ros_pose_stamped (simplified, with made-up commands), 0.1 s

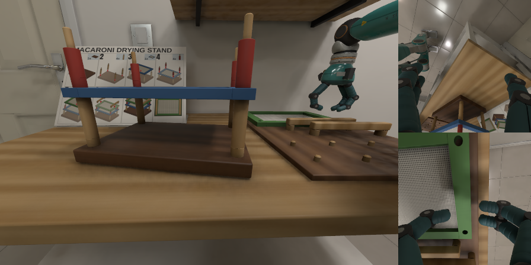R 453 -653 45, 0 5 -100, -44 -90 -4, 40, tips 0 -29 129, 12 28 131, -12 28 130. L 456 322 155, 2 -24 -97, 99 10 -1, 126, tips 0 75 145, 12 -74 147, -12 -74 147. Base. Head -25 18. Camera 180 -40 128, 86 -40 -30, -42 -91 0
right_pose: {position: {x: 0.4527, y: -0.6534, z: 0.0446}, orientation: {x: -0.974, y: 0.227, z: 0.003, w: 0.023}}
right_gripper: {position: 0.0400}
right_thumb: {thumb_x: 0.0000, thumb_y: -0.0290, thumb_z: 0.1294}
right_index: {index_x: 0.0115, index_y: 0.0283, index_z: 0.1306}
right_middle: {middle_x: -0.0115, middle_y: 0.0279, middle_z: 0.1305}
left_pose: {position: {x: 0.4556, y: 0.3223, z: 0.1549}, orientation: {x: 0.665, y: 0.737, z: -0.082, w: 0.086}}
left_gripper: {position: 0.1261}
left_thumb: {thumb_x: 0.0000, thumb_y: 0.0751, thumb_z: 0.1454}
left_index: {index_x: 0.0115, index_y: -0.0740, index_z: 0.1466}
left_middle: {middle_x: -0.0115, middle_y: -0.0740, middle_z: 0.1466}
base: {forward: 0.0000, left: 0.0000, turn_left: 0.000}
head: {pan: -0.433, tilt: 0.309}

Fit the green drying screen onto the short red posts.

right_pose: {position: {x: 0.4636, y: -0.6586, z: 0.0426}, orientation: {x: -0.974, y: 0.228, z: 0.001, w: 0.016}}
right_thumb: {thumb_x: 0.0000, thumb_y: -0.0289, thumb_z: 0.1290}
right_index: {index_x: 0.0115, index_y: 0.0279, index_z: 0.1305}
right_middle: {middle_x: -0.0115, middle_y: 0.0272, middle_z: 0.1302}
left_pose: {position: {x: 0.4554, y: 0.3228, z: 0.1545}, orientation: {x: 0.665, y: 0.737, z: -0.083, w: 0.086}}
base: {forward: 0.0000, left: 0.0001, turn_left: 0.000}
head: {pan: -0.431, tilt: 0.310}
